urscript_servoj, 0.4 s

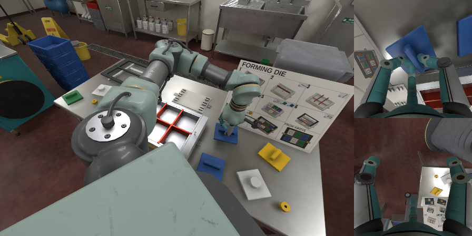R joints 125 67 -94 120 -115 136 95, 352 -337 336, 0 0 -100, 0 100 0, 142, tips 0 -82 147, 71 41 147, -71 41 147. L joints 84 52 -97 111 -127 96 -107, 456 264 63, 1 0 -100, -75 -67 -1, 9, tips 0 18 146, 6 -8 142, -6 -8 142. Torso joints 439. Base. Head 58 50. Camera 67 65 591, 34 55 -76, 85 -53 0
servoj([2.1785, 1.1694, -1.6378, 2.0990, -2.0025, 2.3806, 1.6666]) # right
rq_move(0) # right
set_thumb([0.000, -0.082, 0.147]) # right
set_index([0.071, 0.041, 0.147]) # right
set_middle([-0.071, 0.041, 0.147]) # right
servoj([1.4604, 0.9026, -1.6968, 1.9314, -2.2246, 1.6681, -1.8703]) # left
rq_move(238) # left
set_thumb([0.000, 0.018, 0.146]) # left
set_index([0.006, -0.008, 0.142]) # left
set_middle([-0.006, -0.008, 0.142]) # left
set_torso([0.439])
set_base([0.000, 0.000, 0.0000])
set_head([1.0091, 0.8683])

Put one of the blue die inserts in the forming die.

servoj([1.6030, 0.9171, -1.6760, 1.9600, -2.1496, 1.7938, -1.9299]) # left
rq_move(255) # left
set_thumb([0.000, -0.006, 0.133]) # left
set_index([-0.003, 0.009, 0.132]) # left
set_middle([0.003, 0.010, 0.132]) # left
set_base([0.000, 0.000, -0.0001])
